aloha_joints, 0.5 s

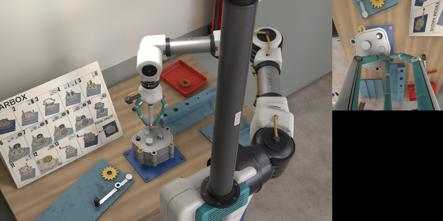R joints 100 43 -99 102 -86 85 -92, 499 -129 119, 0 0 -100, 86 -51 0, 16, tips 0 -14 200, 13 7 199, -12 7 199. Torso joints 326. Base. Camera -408 406 1342, 56 -37 -74, -54 -84 1
[1.745, 0.755, -1.734, 1.777, -1.509, 1.477, -1.599, 0.09, 0.000, -0.014, 0.200, 0.013, 0.007, 0.199, -0.012, 0.007, 0.199, 0.326, 0.000, 0.000, 0.000]

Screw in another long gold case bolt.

[1.738, 0.758, -1.714, 1.779, -1.511, 1.489, -2.869, 0.00, 0.000, -0.008, 0.199, 0.006, 0.003, 0.200, -0.004, 0.003, 0.200, 0.323, 0.000, 0.000, 0.000]
